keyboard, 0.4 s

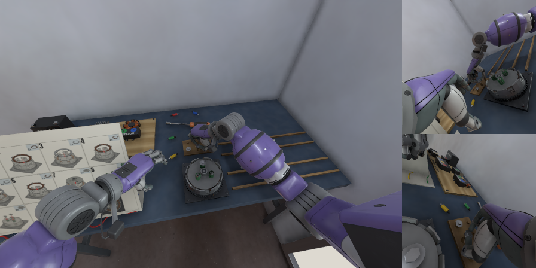R -12 503 393, -7 100 6, -76 -9 65, 7, tips 18 31 106, 18 62 109, 7 44 65, -10 42 58. L -140 426 223, 18 92 34, -44 39 -81, 70, tips 15 -4 125, 21 -89 125, 4 -89 125, -12 -90 122. Base. Camera 539, 0 74 68, 100 0 0

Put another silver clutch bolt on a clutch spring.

R> d1 r44 s27 x7 middle 0 0 -2 ring 0 0 -1
